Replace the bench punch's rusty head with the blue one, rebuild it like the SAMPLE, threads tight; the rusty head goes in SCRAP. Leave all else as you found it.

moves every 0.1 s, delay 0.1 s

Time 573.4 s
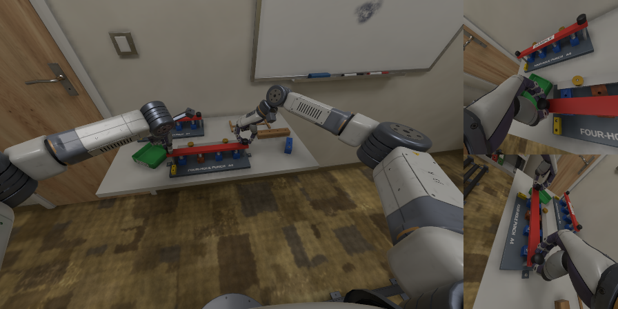C544 R511606381500600500401500514020t516528624i524564626m506563625r490543556l478542551e589561318 L434606368500600501567500426019t514470624i524436625m506436625r490457556l478458551e388557289 E491544

R500500500500445500500 L499500501499445500500e546498528
R500500500500451500500t499507498i499496499m500497499 L499500500499451501500t502487497i499505499m500504499e541488523
R499499500499470499500t500502500i500499500m500499500 L499499500499470501500t501497499i499501500m500501500
R499499499499488498500t500498500i500501500m500501500 L499499500499488501500t501501500i500498500m500498500e511490506
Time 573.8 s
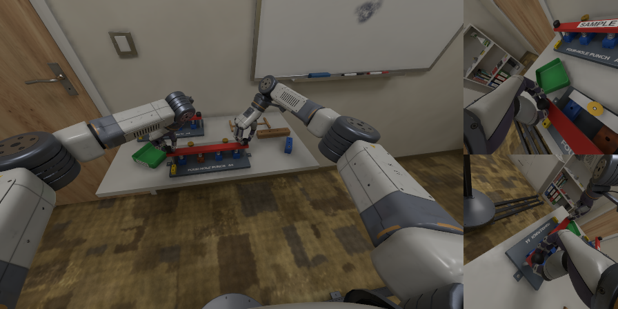C544 R511605381499600500417499444021t517528624i524565626m506563626r490543556l478542551e564561326 L434605368500600501599500489021t513472624i523436625m506436625r490457556l478458551e407554300 E491544

R500499499500497498500t499496500i500503500m500504500 L499499499499496500500t501503500i500496500m500496500
R500498499500498499500t499494500i500507500m500508500r500500501l500500501 L500498499t501506500i500493500m500493500r500500501l500500501
Rt499494500m500508500r500500503l501498503e498499500 L500499499t502505499i500495500r500500503l501501503e502491501
R500499500500507500500t499497500i500503500m500504500r500499503l501497504 L500499500499507500500m501497500r500501504l501503504e497482498
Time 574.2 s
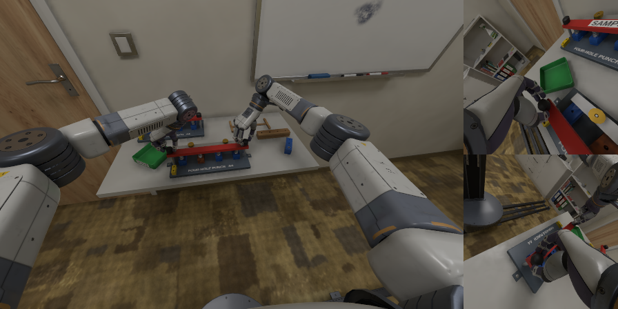C544 R511606381500600500419500441031t516523625i524570626m506569626r490543556l478542552e562561326 L433606368500600501600500492031t514477625i523431625m506431625r490457556l478459551e408554301 E491544

R501499500500526499500t499500500r500498506l500499504 L500499500500525500500t501501500i500499500r500502507l500501504
R502499500500543499500r500499504l500500503 L500499499500543500500r500501504l500501503e466487482
R501499499500552500500r500500504l500500503 L500499499500552500500r500499503e458496476
R500499499500555501500r500500502 L500499499499554500500t500499500r500500502l501500502
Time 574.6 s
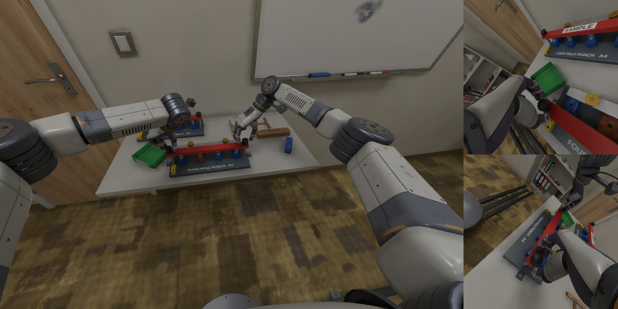C544 R511605381501600500402501479035t515522625i524572626m506572626r490541562l478540556e574562324 L433605368500600500588500453035t515479624i523429625m506429625r490459563l478461556e401548297 E491544

R499500499500552501500r500500502l501500502e543491482 L500501499500551500500r500500502
R499500500501547501500r500500502 L500500500500547500500l501500502
R500500499501543501500l501500501 L499500500500544500500r500501501l500500502
R500500499500543501500r500499501 L499500500500543500500r500501501e477502478
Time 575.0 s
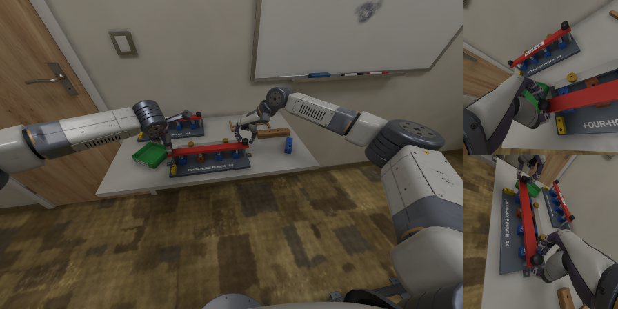C544 R511605381501600500412500548034t515522625i524571626m506572626r490541565l479540559e593559317 L434605368499600500537500407034t515478624i523429625m507429625r490459565l479461558e386548286 E491544

R499500500500543500500l500499501 L500500500500543499500r500501501l500500501
R499500501500543500500 L499500501500543499500
R499500501500543500500 L499501501500542499500
R500500501500542500500 L499501501500541499500
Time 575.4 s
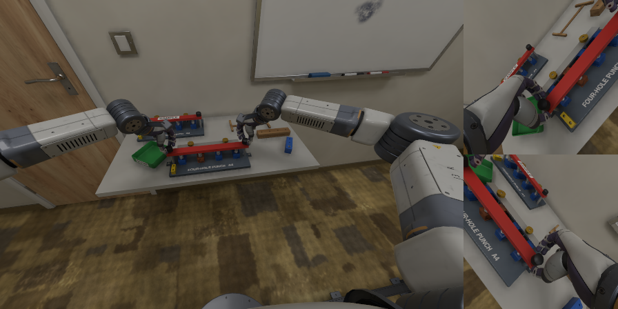C544 R511605381500600500455500589034t515522625i524571626m506572626r490540566l478539560e594554316 L434605368499600500476500403034t515478624i523429625m507429625r490460566l479461559e378549279 E491544

R500500500500542500500 L500501501500541500500
R500501500500542500500 L500500501500542500500
R500501500500542500500 L500500501500542500500e513526512
R500501501499547500500 L499501501500547500500e524532521
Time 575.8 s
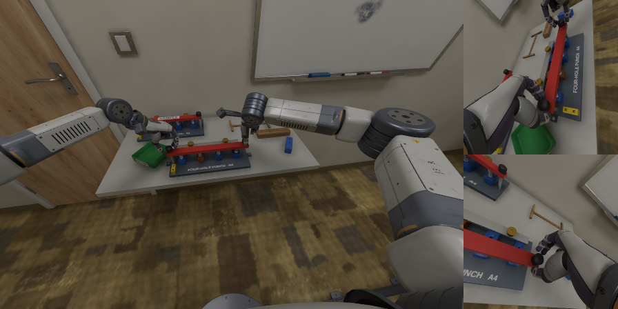C544 R511605381500600500512500599034t515522625i524571626m506572626r490540566l478539560e586553320 L434605368499600500427499432034t515478624i523429625m507429625r490460566l479461559e379555279 E491544

R500502501499554500500t500504500i500495500m500496500 L500503500500554500500t500497500i500502500m500503500
R499502500499556499500t500505500i500493500m500495500 L500503500500556500500t500495500i500504500m500505500
R499503499499555499500t500505500i500493500m500494500 L501501500500555500500
R500501499499540500500t500505500m500495500 L501499500500540500500t500496500i500504500m500505500
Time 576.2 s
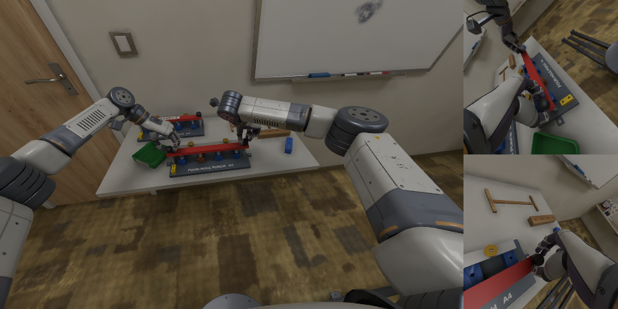C544 R511606381500600500575500566026t515526625i524566626m506568626r490540566l478539560e569555325 L433606368500600500400500498028t515475624i523432625m507433625r490460566l479461559e392564290 E491544

R500501499499520500500t500503499i500497499m500498499 L501498500500521501500t500496500i500504500
Rt501513496i499492497m500494497r500500498l501501498e494480501 Lt500499500i500499500m499500500e509496506
Rt503524492i498489496m500491495r500500497 Lt500493498i500502499m500502499r500500499l500500499
Rt503526491i498487496m500489496l501501497 Lt501483495i499506498m500507497r500500497l501500497
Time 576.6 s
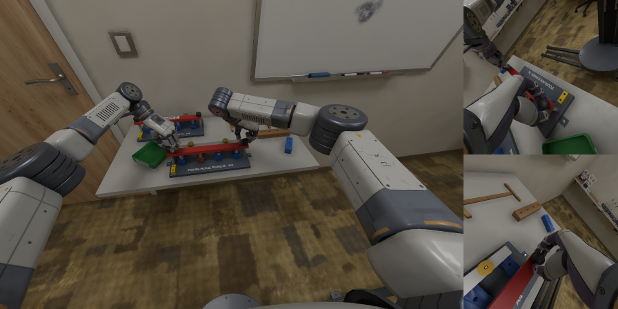C544 R511606381500600500590500543020t515528624i524563625m506564625r490540565l479539559e559555326 L434606368500600500403500526024t515473625i523434625m506435625r490460566l479461559e404562298 E491544

R500499500500500500500t503526490i498487495m500489495r500500497 L500500500t502476492i499511497m500511496
R501499500500487500500t503526490i498485495m500488495r500500497l501500498 L500500500500486500500m499511495r500500497l501499497
R501498500500466500500r500500497l500500498 L500500499500465500500t503476491i498512496m499512495r500500497e457506474
R501498500500450500500t504525491i497487496m499489496r500500497l500500498 L500499499500450500500t503474490i498512496m499512495l500500498
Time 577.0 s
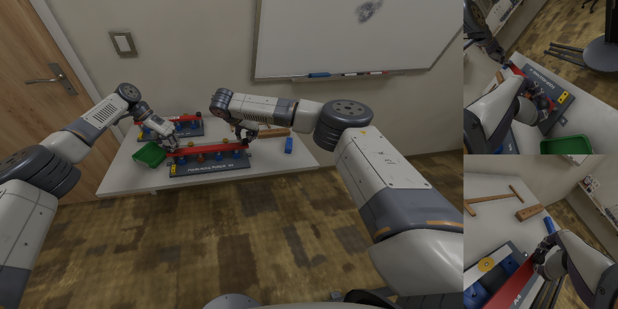C544 R511606381500600499584500554019t514529624i524563625m506564624r490540561l479540556e560552326 L433606368500600500401500513019t515470624i524436625m506437624r490460562l479460556e401562297 E491544

R500498500500444500500t504523492i497488496m499491496l500500498e550494489 L500499499501445500500r500500497l500500498
R500498500501446501500t503520494i498489497m499492497r500501497l500501498 L501499500501446500500i498513496l500500498
R501499500501450501500t502518495i499489497m500494498l500501498e544499485 L501499500501450499500r500499497l500499498
R500499501500454501500t501516495i499490497l500501498 L501499500501454499500
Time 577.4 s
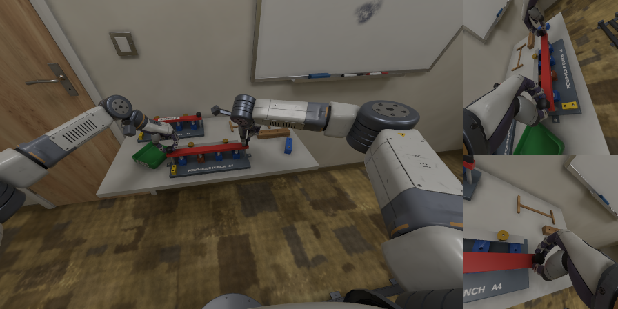C544 R511607381500600500525500597019t516529624i524564625m505563625r490540558l478541553e579550323 L433607368499600500419499441019t515470624i523436625m505437624r490460559l479460553e382564283 E491544

R500499501500455500500t501515495i498491497m501495498r500501499 L500499500500456499500t503475491i499512497r500499498l500499498
R500499500500456500500t501513496i498492497m500496498l500501499e526500487 L500499500500456500500
R500499500500456501500t501511497i499494498m500498499r500501499e519497490 L501499501500456500500t503477492i498511497m500511496r499499499l500499499
R500499500500457501500t501515496i499491498m500495498r500501499 L501499501500457500500t503479493m500510496e507498508
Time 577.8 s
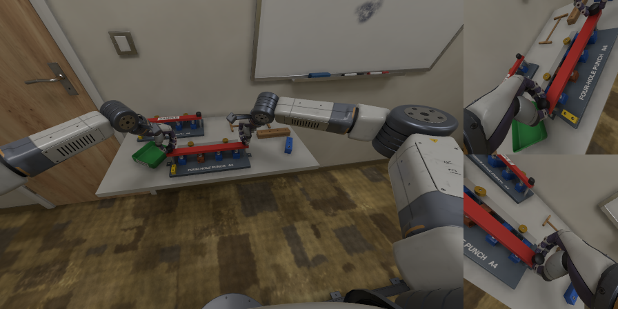C544 R511606381501600499463501593020t515529624i524564625m506564625r490542557l478542551e592550317 L433605368499600500469500405018t514470624i524436625m505437625r490459557l478459551e377559277 E491544

R500499501501459501500t501518494i499490497m500494497r500502499 L500499501500458500500t503481494i498509497m500509496r500498499
R500499501501459501500t502522493i498488496m500492497 L500500501500458500500t503483495i499508498m500507497
R500498501500458500500t502521493 L500500501500458500500t503484495i499507498
R499498501500458500500e485523508 L500500500500457500500t503484495e526498523
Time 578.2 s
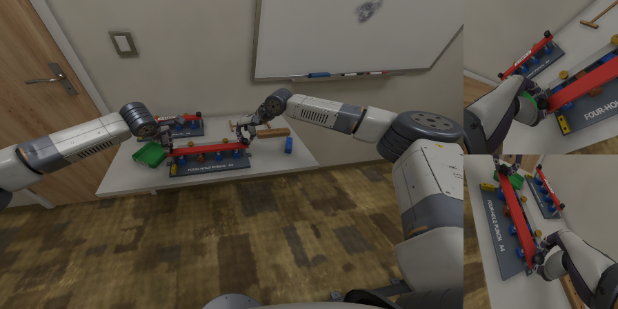C544 R511606381500600500418500557019t516529624i524563625m506563625r490543556l478542551e595553316 L434606368500600501526501404019t514471624i523436625m505437625r490457556l478458551e381559282 E491544

R499499501500455500500e475527511 L500500501499454500500
R500499500500450500500t500520494i498489497m500495498 L500500501499449500500t504483495i499508498e538499529
R500499500500446500500t499518494i498490497 L499499501499446500500t504482495m500508497
R499499500500445500500t499517495m500495498 L500500500499445500500t504481494i499509497e546492528
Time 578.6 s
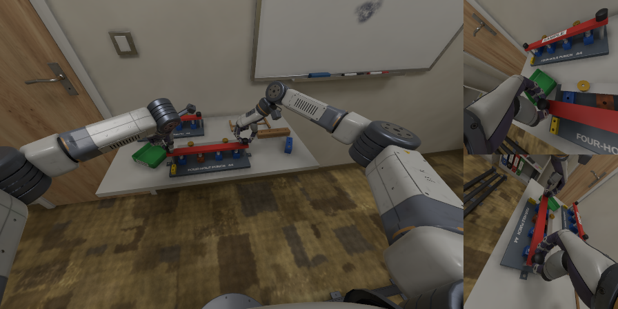C544 R511606381500600500400500495019t516529624i524564626m506563625r490543556l478542551e586562320 L434606368500600501580500440019t514471624i523436625m505437625r490457556l478458551e392559292 E491544

R499499500500452500500t499511497i499493498m500497499 L500500500499452500500t503487496i499505498m500505498e541483523
R499499499500470499500t500502500i500498500m500499500 L500500500499470501500t501497500i500501500m500501500e526482514
R499499499500487499500t500498500i500501500m500501500 L500499500t500502500i500498500m500498500
R500498499t500497500i500504500m500504500e493499502 L500499500499496500500t500503500i500496500m500496500e505492502
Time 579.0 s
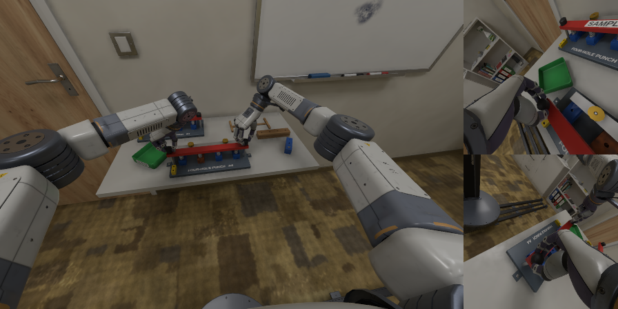C544 R511606381499600500417499444021t517528625i524565626m506564625r490543556l478542551e565560326 L434606368499600501600501490021t514472624i524436625m505437625r490457556l478458551e407555300 E491544

R500498500499498499500t499495500i500508500m500507500r500499501l500500501e494500500 L500499500t501506500i500493500m500493500r500500501l500500501e502491502
R500498499500499499500t499494500m500507500r500498504l501498503 L500498499m500493500r500502504l501502503e501491500
R500499499500507499500t499497500i500503500m500504500r500499503l501497504 L500498499499507500500m501496500r500501503l500501503e496489498
R501500500500526499500t499499500r500498506l500499504 L499499500499525500500r500502506l500502505e481485490
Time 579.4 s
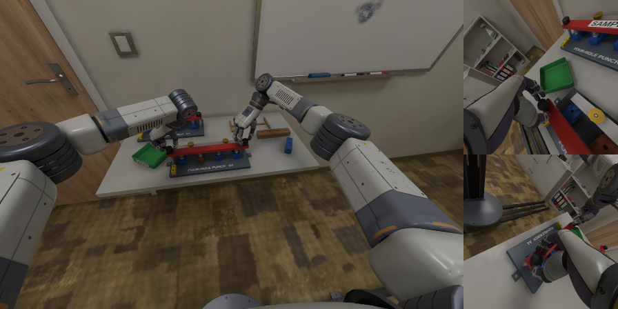C544 R511605381500600500419500442034t516522624i524572626m506571625r490542558l478541553e563560326 L434605368500600501600500492034t514478624i524429625m506429625r490458558l478459553e408551301 E491544

R501500500500543500500r500499504l500500503 L499499500500543500500r500500504
R502500499500552500500r500500504l500500503e560504483 L500500499500552500500r500500504l500500503
R500498499500554500500r500500502 L500499499500554500500r500500502l501500502
R499499499500552501500r500500502l500500502 L500500499500552500500t500499500r500500502
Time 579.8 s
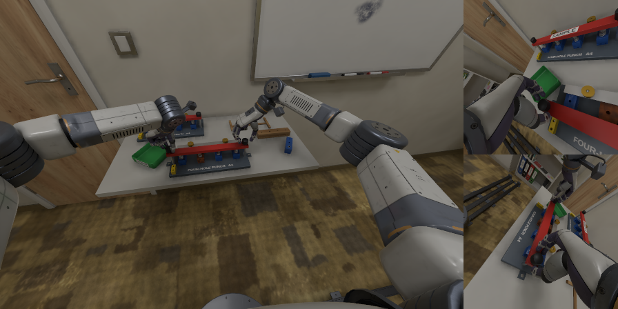C544 R511605381501600500400501498035t516522625i524572626m506571625r490541563l478540557e581562322 L433605368499600500578501437035t515478624i524428625m506429625r490459564l478460557e397547294 E491544

R499500500500549501500r500500502 L500500500500548500500
R500500500500546501500l501500501 L500500500500545500500r500501501l500500501
R500500500500544501500r500499501 L500500501500544499500r500501501
R500500499500543501500 L499501500500543499500
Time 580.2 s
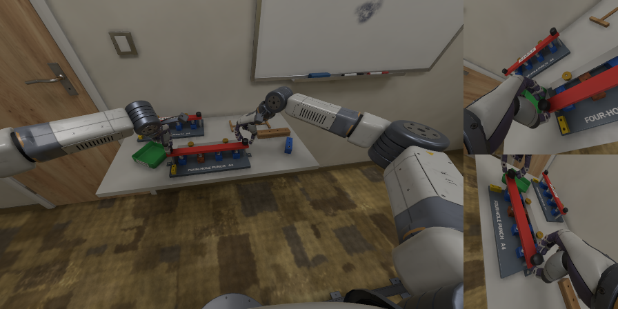C544 R511605381500600500421501561035t516522625i524572626m506571625r490541565l479540559e594559316 L434605368499600500521500402034t515478624i524428625m506429625r490460565l479461559e383548284 E491544

R500500500500543500500 L498500501500542499500
R499500501500543500500 L499500501500542500500e492504491
R499501501500542500500 L499501501500542500500
R500501501500542500500 L500500501500542500500
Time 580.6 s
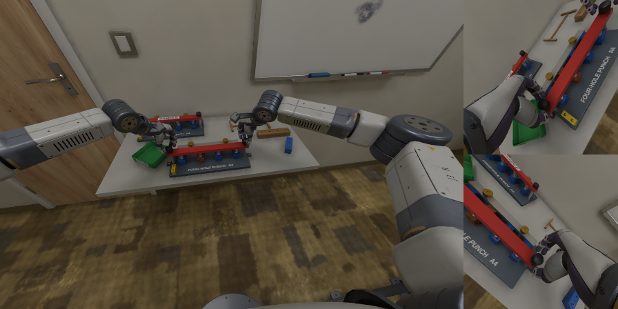C544 R511605381500600500470500595035t516522625i524572626m506571625r490540566l479540559e593555317 L434605368499600500462500408034t515478624i524428625m506429625r490460566l479461559e378550278 E491544

R500500501500542499500 L500501501500541500500
R500501500500543499500 L501501500500543500500e514528514
R499501500500548500500 L500501500500548500500e525535522
R500502500499553500500t499505500i500493499m500495500 L499502500499554500500t500495500i500504500m500505500
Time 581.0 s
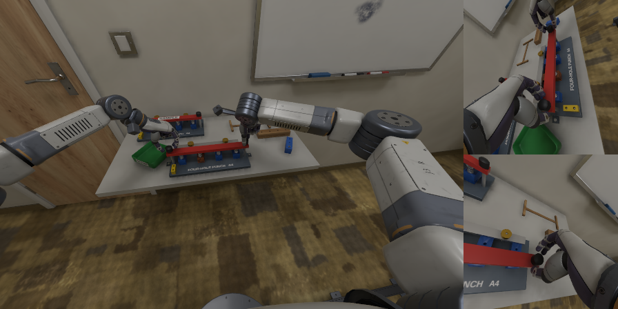C544 R512605381500600500529500596035t516522625i524572626m506571625r490540566l479540559e583555322 L434605368499600500416500445034t515478624i524428625m506429625r490460566l479461559e380558281 E491544

R500502500499555500500e448501513 L500502500499555500500
R500502500499554499500t500505500i500494500m500495500e449492510 L501501500500554500500t500495500i500504500m500505500
R500500499499539499500t500505500i500497500m500496500e462489506 L501500500500539500500t500496500i500504500m500504500
R499499499500518499500t501505499i499499500m500498500 L501499500500519501500t500501500i500504500m500503500
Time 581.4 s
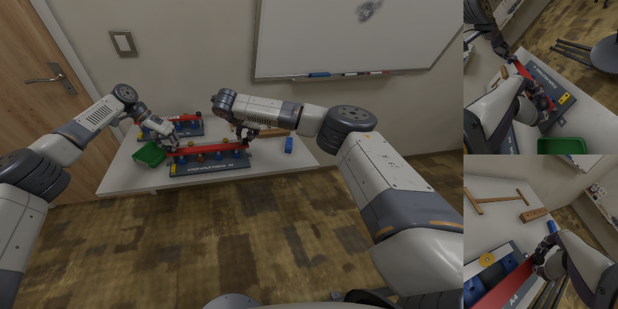C544 R511606381500600500586500550024t515526625i524565625m506566625r490540566l479540559e564555326 L434606368501600500401501517025t515473625i524433625m506434625r490460566l479461559e397563294 E491544

R500501499500504500500t501515496i499494498m500493497r500501498l500500498 Lt500495499i500501500
Rt503524492i498489496m500489495r500500497 Lt501486496i499504499m500504498r500499498l500500498
Rt503526490i498487495m499488494l500500497 L499499500t502483495i499505498m500505497r500500497l501500497
Rt503527490i498486495m499487494r500500497 Li499506498m500506497
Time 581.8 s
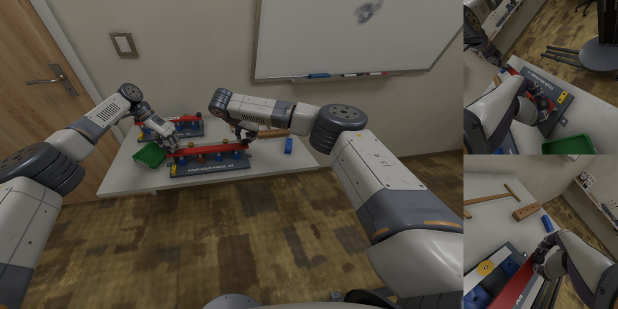C544 R511607381500600500590500543020t515529624i524564625m506564625r491540564l479540557e559554327 L434607368500600500403500526021t515471624i523435625m506436625r490459565l478461558e404562298 E491544

R501499500500494500500r500500497l501501498 L500499500500493500500t502482495i499507498m499507497r500500497l501499498
R501499500500474500500m500487495l501501498 L500498500501474500500r500500497l500500498
R501499500500455500500t503526490r499500497l500501498e538479494 L500498499501455500500t502482494i499509497m499509497l500500498
R501499500500446500500 L500498499501446500500t502481494i499510497m500509497r499500497l500500498e448506462
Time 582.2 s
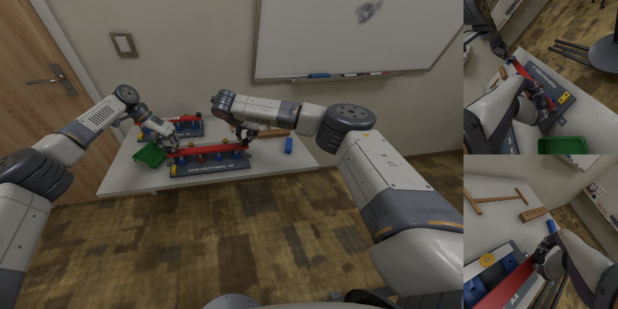C544 R511606381500600500572500570019t515529624i524563625m506563625r490540560l479541554e567551325 L433606368499600500400499493019t515470624i524435625m506436624r491460561l479460555e393564291 E491544

R501499500500445500500t503523492i498489497m500490496r500501497l500500498e550496487 L501498500500445499500t502478492i498512496m500510496l500499498
R500499501500448500500t502521493l500501498 L501498500500448499500t503476491i498513496m500512495r500499497l500499498
R500499501500452501500t502520493i498490497m500492497r500501498 L501498500501452500500t503474490r500499498l500499498
R500499500501454501500t501518494i499491497m500493497r499501499l500501498e535501485 L501498500501455500500t504474490r500499498
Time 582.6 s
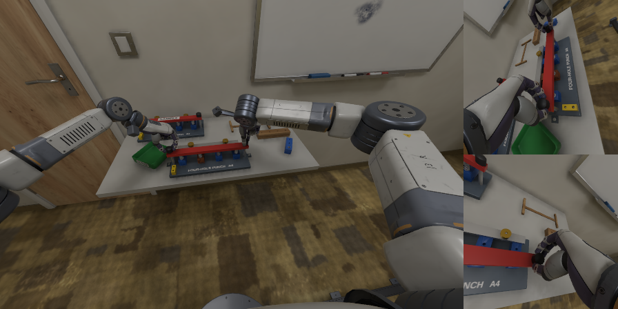C544 R511606381501600499516501599019t515529624i524563625m506563625r490541557l478541552e581550322 L433607368499600500425499434019t514470624i524436625m506437624r490459558l478459552e381563281 E491544

R500499500501455501500t501517495i499492498m500494498l500500499 L501498500501456499500t504475490r500499499l500499499
R500499500501456500500r500502499 L500498501500456499500t504477492i498511497m500511496
R500499501500457500500 L500498501500457500500t504478493m500510496r500499499
R500499501500458501500t500515496i499493498m500494498 L500498501500458500500t504480493i498510497r499499499
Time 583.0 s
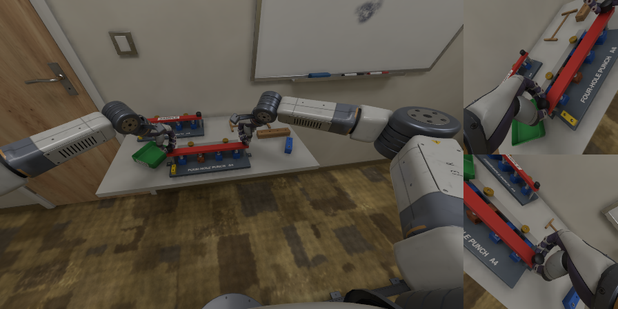C544 R511606381501600500455501589020t515529624i524564625m506563625r490542556l478542551e593551317 L433606368500600500477500403019t514470624i524436625m506437625r490458557l478458551e377559277 E491544

R500499501500458501500t500511497i499494498m500496498 L500498501500458500500t504482494i498509497m499508497r499499499
R500499500500457501500t500513496 L500498501500457500500t504485495i499507498m499507497
R500499500500457500500t500514496m500495498 L500498501499456500500t503485496
R500499501500455500500t500517495i499492498m500494498e478521510 L500499501499455500500t503484495
